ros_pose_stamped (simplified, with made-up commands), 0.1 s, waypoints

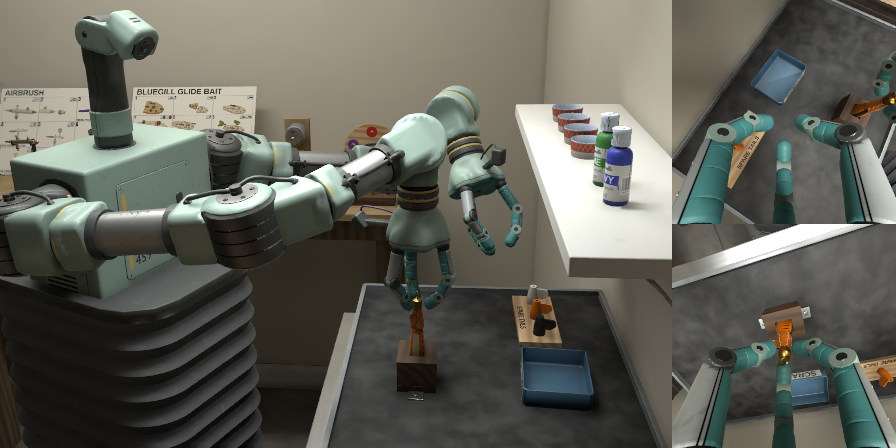R 521 107 145, 0 0 -100, 36 93 0, 21, tips 0 -18 146, 16 9 146, -16 9 147. L 578 277 184, 49 -37 -79, -20 -93 31, 28, tips 0 22 147, 19 -11 147, -19 -11 147. Base. Camera 995 -869 667, -50 79 -35, 85 52 -3
right_pose: {position: {x: 0.5212, y: 0.1072, z: 0.1446}, orientation: {x: -0.184, y: -0.983, z: 0.001, w: 0.000}}
right_gripper: {position: 0.0207}
right_thumb: {thumb_x: 0.0000, thumb_y: -0.0184, thumb_z: 0.1461}
right_index: {index_x: 0.0161, index_y: 0.0092, index_z: 0.1464}
right_middle: {middle_x: -0.0158, middle_y: 0.0090, middle_z: 0.1465}
left_pose: {position: {x: 0.5781, y: 0.2770, z: 0.1844}, orientation: {x: 0.945, y: -0.053, z: 0.270, w: 0.179}}
left_gripper: {position: 0.0282}
left_thumb: {thumb_x: 0.0000, thumb_y: 0.0222, thumb_z: 0.1466}
left_index: {index_x: 0.0188, index_y: -0.0110, index_z: 0.1467}
left_middle: {middle_x: -0.0192, middle_y: -0.0112, middle_z: 0.1467}
base: {forward: 0.0000, left: 0.0000, turn_left: 0.000}

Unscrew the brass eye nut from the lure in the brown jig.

right_pose: {position: {x: 0.5210, y: 0.1074, z: 0.1438}, orientation: {x: -0.270, y: -0.963, z: 0.001, w: -0.001}}
right_gripper: {position: 0.0090}
right_thumb: {thumb_x: 0.0000, thumb_y: -0.0122, thumb_z: 0.1461}
right_index: {index_x: 0.0104, index_y: 0.0061, index_z: 0.1465}
right_middle: {middle_x: -0.0087, middle_y: 0.0049, middle_z: 0.1467}
left_pose: {position: {x: 0.5780, y: 0.2772, z: 0.1838}, orientation: {x: 0.944, y: -0.055, z: 0.273, w: 0.175}}
left_gripper: {position: 0.0286}
left_thumb: {thumb_x: 0.0000, thumb_y: 0.0223, thumb_z: 0.1466}
left_index: {index_x: 0.0193, index_y: -0.0106, index_z: 0.1468}
left_middle: {middle_x: -0.0194, middle_y: -0.0115, middle_z: 0.1468}
base: {forward: -0.0004, left: 0.0002, turn_left: 0.000}
